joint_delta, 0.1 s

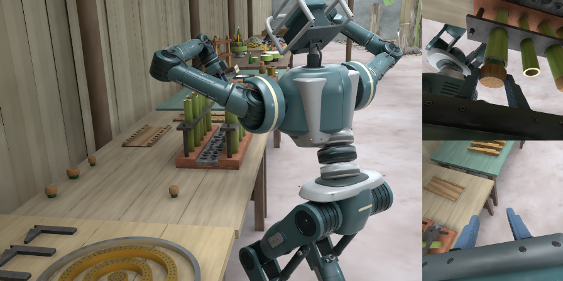R joints 135 73 -96 104 -101 90 -143, 483 -427 1138, 70 -20 -68, -21 -98 6, 50. L joints 125 44 -103 103 -34 89 104, 350 117 1026, -35 -36 -87, 71 -70 0, 46. Torso joints 261. Base. Camera -1023 1050 1350, 81 -50 -30, -53 -84 -5

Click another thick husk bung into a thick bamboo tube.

R499499500499500499500500 L483503492512484482495490 B500500500
